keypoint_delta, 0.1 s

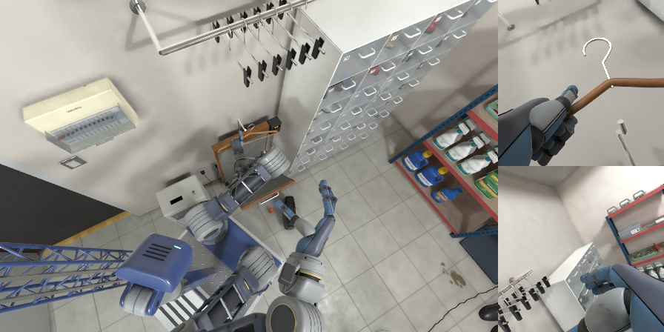R 101 430 116, -35 16 92, 93 -4 36, 81, tips 13 -10 103, 18 89 104, 3 90 105, -11 90 102. L -66 1068 622, 1 41 91, 40 83 -37, 0, tips 45 -84 66, 19 -39 47, 4 -38 45, -10 -36 42. Camera 2008, -1 92 38, 100 1 0

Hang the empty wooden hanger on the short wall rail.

R500500500500500500500500500 L488447515525502496526502498t500500500i500498499m500498499r500499498
